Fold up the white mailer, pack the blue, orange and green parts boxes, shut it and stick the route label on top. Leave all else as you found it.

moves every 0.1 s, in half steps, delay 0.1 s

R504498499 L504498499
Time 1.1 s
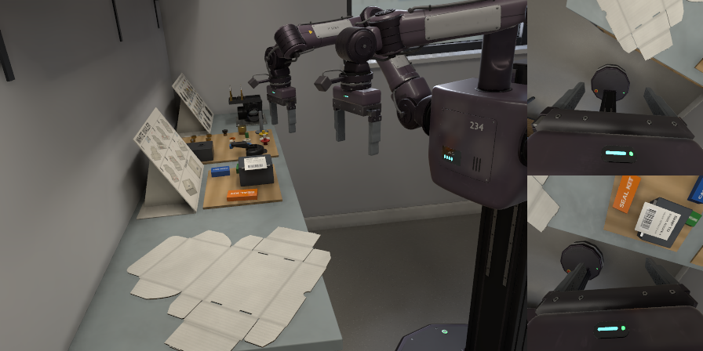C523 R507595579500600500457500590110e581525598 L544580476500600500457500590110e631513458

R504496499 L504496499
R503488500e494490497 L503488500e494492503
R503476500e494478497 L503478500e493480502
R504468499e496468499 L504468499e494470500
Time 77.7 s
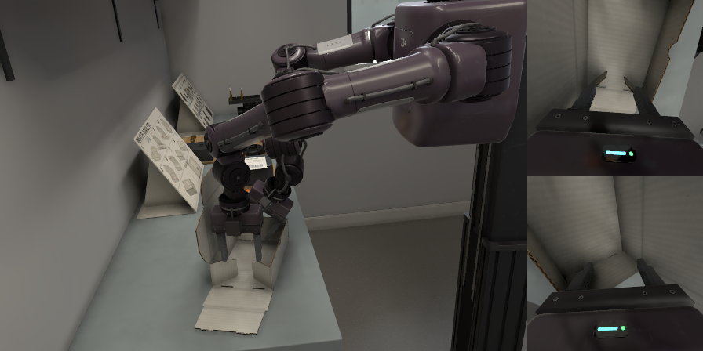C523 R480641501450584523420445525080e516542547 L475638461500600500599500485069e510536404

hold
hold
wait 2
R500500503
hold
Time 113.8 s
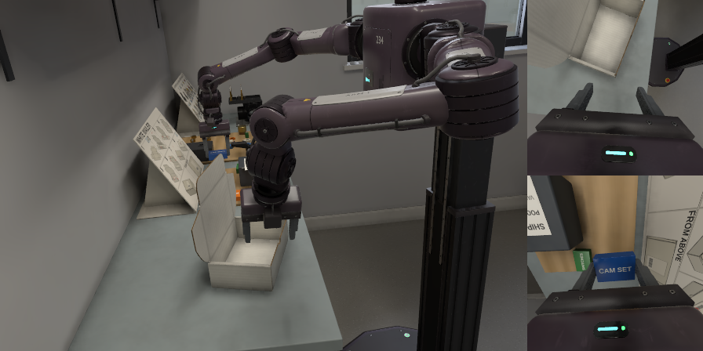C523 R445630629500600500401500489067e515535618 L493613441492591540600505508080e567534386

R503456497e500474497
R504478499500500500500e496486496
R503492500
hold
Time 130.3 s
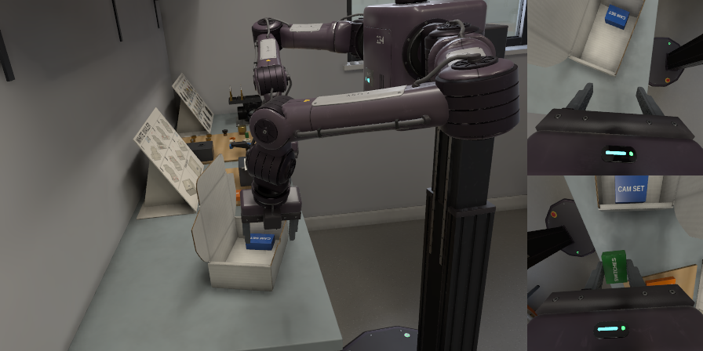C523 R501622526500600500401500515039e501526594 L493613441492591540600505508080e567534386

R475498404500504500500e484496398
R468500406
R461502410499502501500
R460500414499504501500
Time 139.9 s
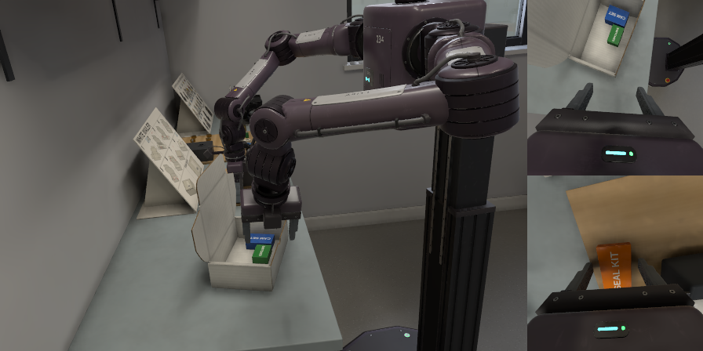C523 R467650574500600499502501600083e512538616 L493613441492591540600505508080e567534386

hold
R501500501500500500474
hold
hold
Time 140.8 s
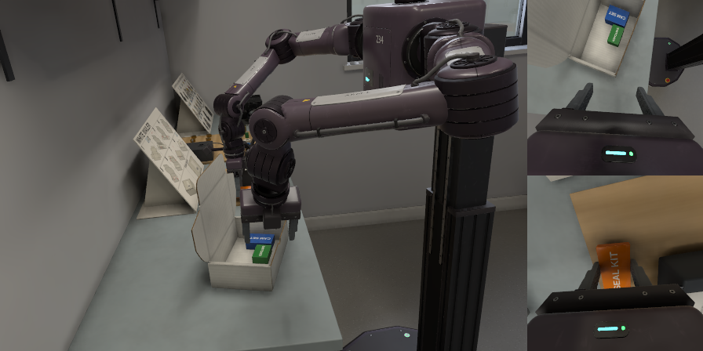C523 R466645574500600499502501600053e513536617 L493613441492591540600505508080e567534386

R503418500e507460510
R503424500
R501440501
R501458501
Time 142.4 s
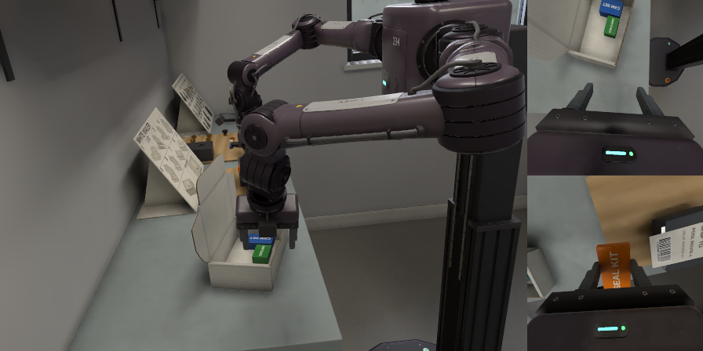C523 R481622567500600499514501599053e534526611 L493613432497591541600505497080e561534372

B489558457
B489558457
B489556459
B490551462
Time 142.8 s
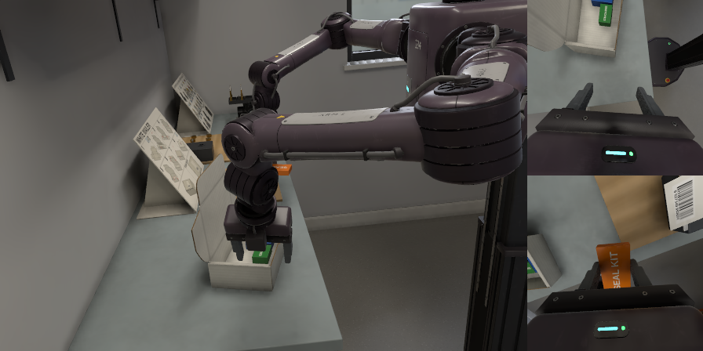C523 R497623557500600499527501596053e555526593 L490613422502591541599505484080e550534353

B491544467
B493536473
B494527480
B496517487
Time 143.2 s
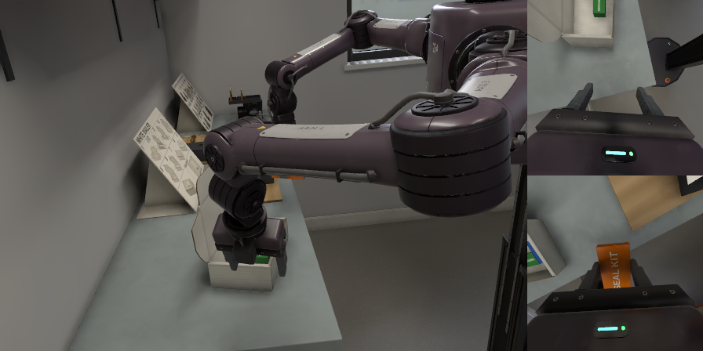C523 R507622548500600500536500593053e570526577 L488613414506591541597505474080e539534339

hold
hold
hold
hold
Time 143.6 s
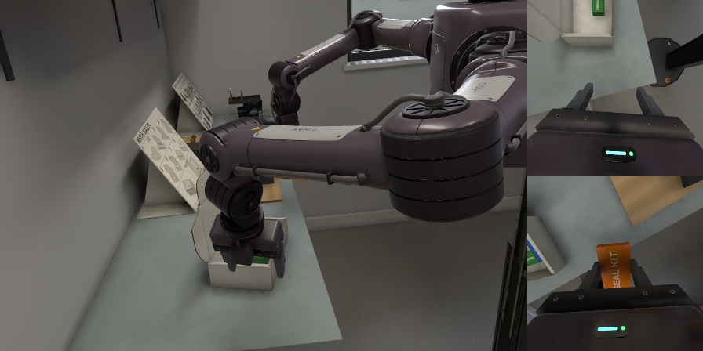C523 R509623548500600499537501593053e573526574 L487613414507591540596505473080e537534337

hold
hold
R494498477500498500500
R485498458500496500500
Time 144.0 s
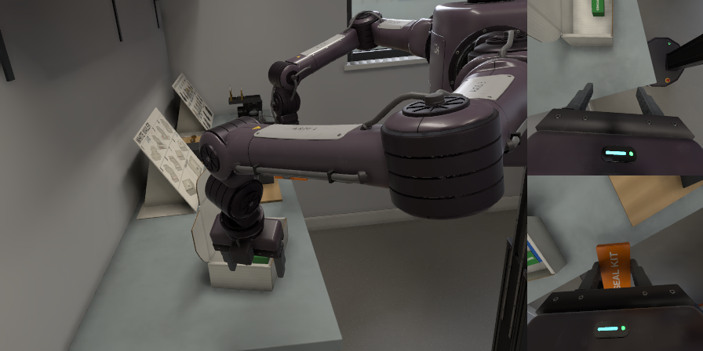C523 R509623547500600500537501593053e573526574 L487613414507591540596505473080e537534337

R475498437500494500500
R467498419500492500500
R466498412500492500500e431498450
R466496409501492501500
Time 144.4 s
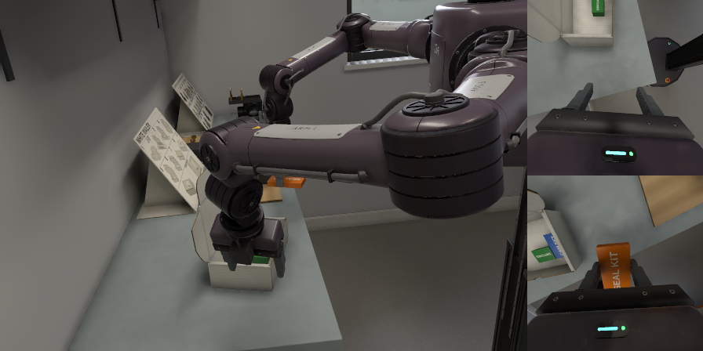C523 R502623531500600500532500595053e563527568 L487613414507591540596505473080e537534337

R467494410501492501500
R466496412500492500500
R464498413499494501500
R464500413499494501500e446504429
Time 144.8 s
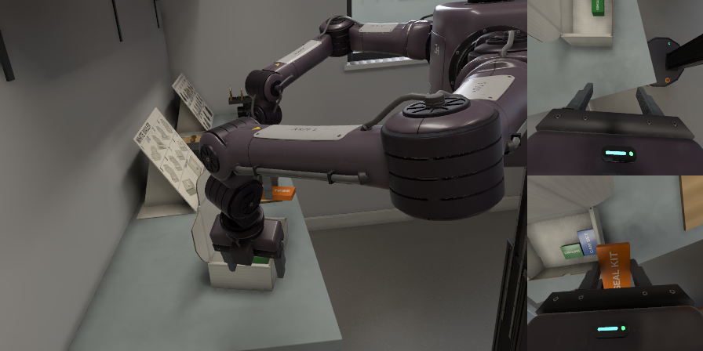C523 R494622511500600500527500596053e550527556 L487613413507591540596505473080e537534336

R462498413500494500500e446502418
R460498414500496500500e452506417
R463500414e459510413
R463500414499498501500e464510410
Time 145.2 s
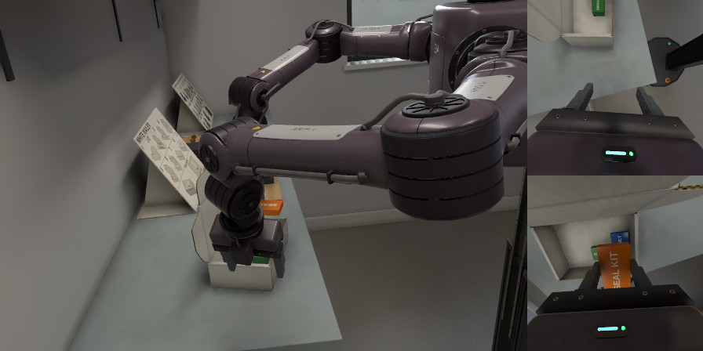C523 R485622491501600500523500597053e538528539 L487613413507591540596505473080e537534336

R462498419500496503500
R465498424
R473498441
R484498459499498501500
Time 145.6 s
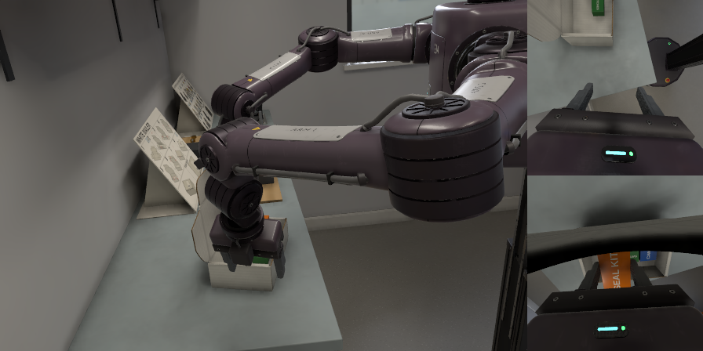C523 R476622473500600501521499598053e532530519 L487613413507591540596505473080e537534336

R493498482
R500498497500500500500
hold
hold
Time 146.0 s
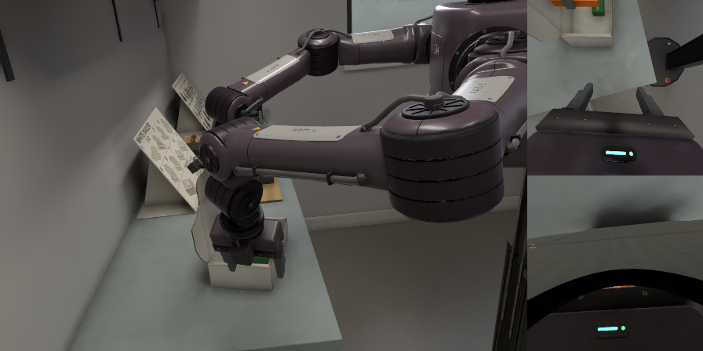C523 R474622469500600500521500598053e531531512 L487613413507591540596505473080e537534336

hold
hold
R504500504
hold
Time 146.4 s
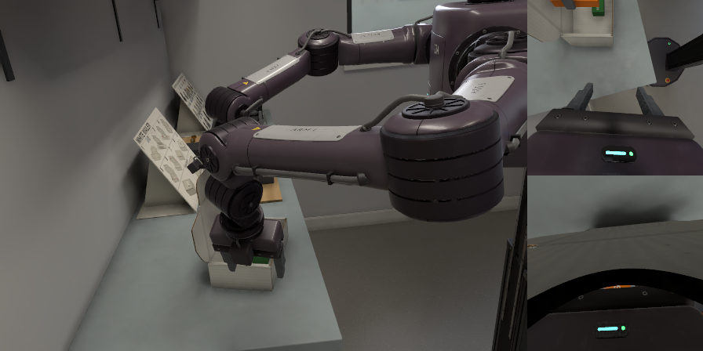C523 R474622469500600500521500598053e531531512 L487613413507591540596505473080e537534336

hold
R504498504
hold
hold
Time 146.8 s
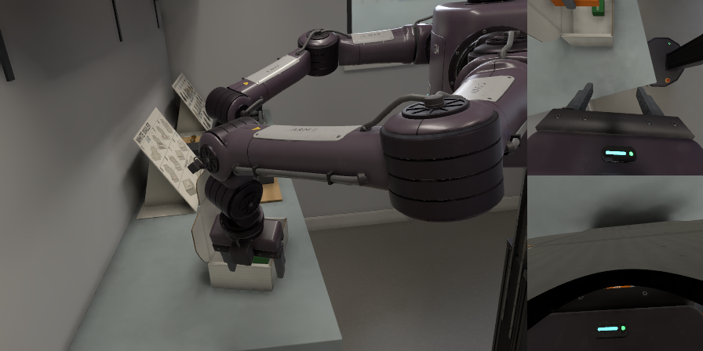C523 R474623470500600500521500598053e531531512 L487613413507591540596505473080e537534336

R504522501
R504546501
R501566501
R501574501
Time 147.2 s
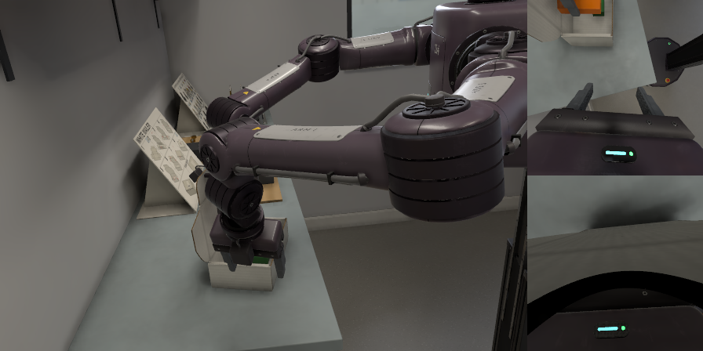C523 R474630470500600500521500598053e531534511 L487613413507591540596505473080e537534336

R504572501
R503564503
R504550501
R504534501
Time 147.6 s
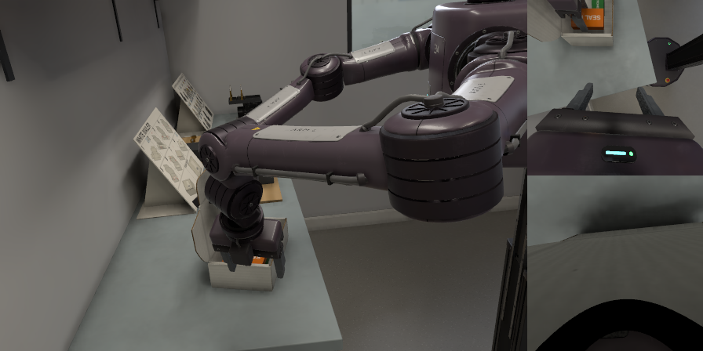C523 R474646470500600500521500598053e532544506 L487613413507591540596505473080e537534336

R504524504
R506518503
R504508501
R506502503500500500512
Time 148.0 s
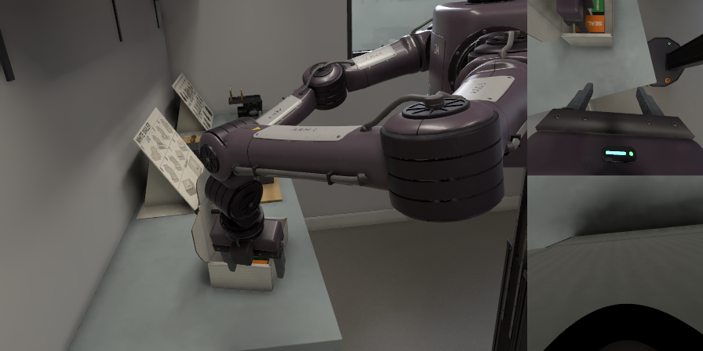C523 R474651470500600500521500598053e533549502 L487613413507591540596505473080e537534336

hold
R506500503
hold
hold
